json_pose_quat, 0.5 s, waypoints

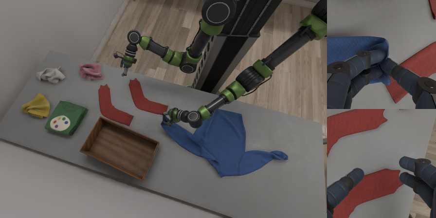R 93 -689 991, 5 -47 -88, -99 -11 0, 46, tips 0 -32 146, 12 31 147, -12 31 146. L 388 -405 882, 6 -49 -87, -68 -66 33, 0, tips 0 7 145, 12 -4 146, -12 -4 146. Base. Camera 653 -410 1835, -34 -1 -94, -4 100 1
{"right": {"position": [0.093, -0.689, 0.991], "rotation": [0.163, 0.723, -0.647, 0.180], "gripper": 0.046, "thumb": [0.000, -0.032, 0.146], "index": [0.012, 0.031, 0.147], "middle": [-0.012, 0.031, 0.146]}, "left": {"position": [0.388, -0.405, 0.882], "rotation": [0.228, 0.902, -0.346, 0.118], "gripper": 0.000, "thumb": [0.000, 0.007, 0.145], "index": [0.012, -0.004, 0.146], "middle": [-0.012, -0.004, 0.146]}, "base": [0.000, 0.000, 0.000]}

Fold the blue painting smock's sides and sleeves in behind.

{"right": {"position": [0.167, -0.658, 0.999], "rotation": [0.179, 0.780, -0.577, 0.162], "gripper": 0.030, "thumb": [0.000, -0.023, 0.146], "index": [0.012, 0.023, 0.147], "middle": [-0.012, 0.023, 0.146]}, "left": {"position": [0.374, -0.342, 0.894], "rotation": [0.206, 0.926, -0.301, 0.094], "thumb": [0.000, -0.018, 0.129], "index": [0.012, 0.015, 0.136], "middle": [-0.012, 0.016, 0.136]}}
